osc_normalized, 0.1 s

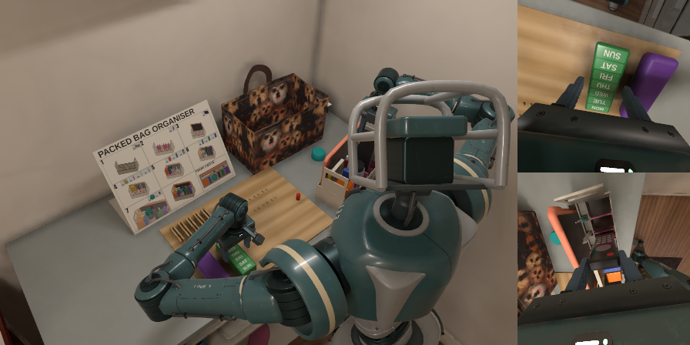R 429 -397 228, 3 1 -100, -95 -31 -3, 51. L 389 155 61, 0 0 -100, -9 100 0, 69. Base. Camera -213 490 1102, 58 -40 -72, -56 -83 1

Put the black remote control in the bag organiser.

[-0.003, 0.002, -0.046, 0.000, 0.000, 0.000, 0.25, 0.000, 0.000, 0.000, 0.000, 0.000, 0.000, -0.26, 0.000, 0.000, 0.000]
